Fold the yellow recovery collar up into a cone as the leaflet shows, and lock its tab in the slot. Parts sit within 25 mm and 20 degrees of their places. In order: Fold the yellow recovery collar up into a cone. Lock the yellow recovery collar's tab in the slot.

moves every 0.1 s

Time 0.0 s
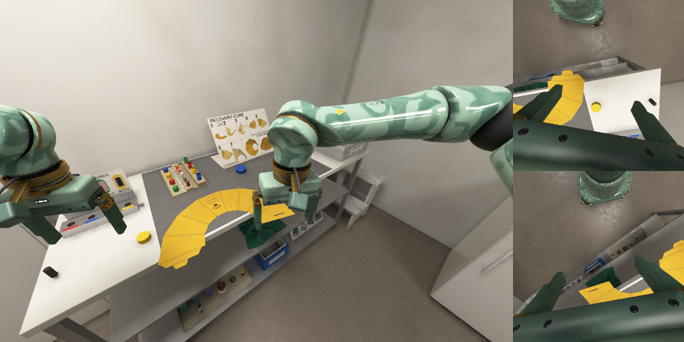C533 R516580317500600500402500481110e588517307 L415578307500600500402500482110e371539252

hold
B501499501
B503498504
B506496507
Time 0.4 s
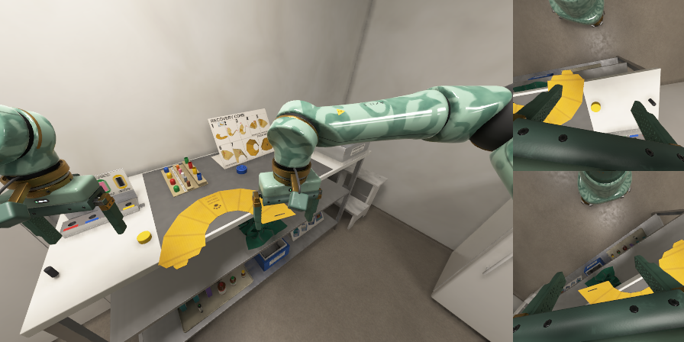C533 R516580317500600500402500481110e588517307 L415578307500600500402500482110e371539252

R500500500 L500500500 B510494511
B513492514
B516490517
B518489520
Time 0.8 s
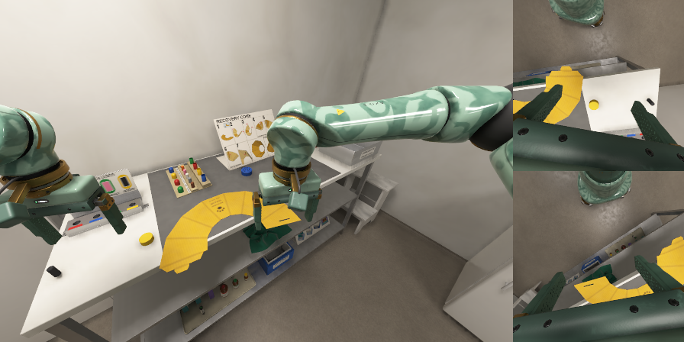C533 R516580316500600500402500481110e588517305 L415578307500600500402500482110e371539252

B520487524
B523486526
B525485528
B526484529
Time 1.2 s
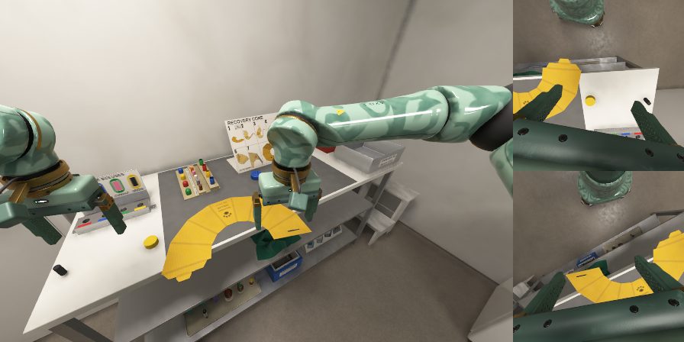C533 R516580316500600500402500481110e588517305 L415578307500600500402500482110e371539252

B527483530
B528482531
B529482532
B529483532
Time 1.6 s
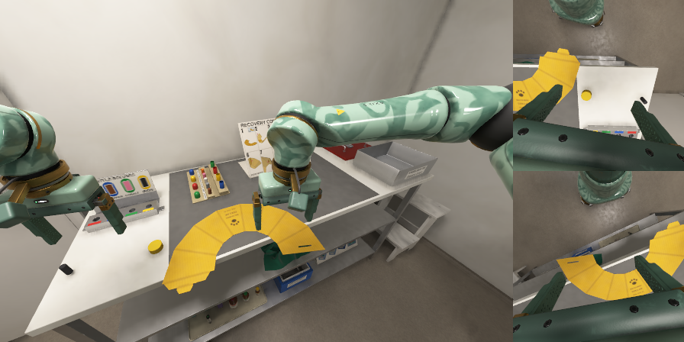C533 R516580316500600500402500481110e588517304 L415578307500600500402500482110e371539252

B528483531
B527484530
B526484530
B524485528
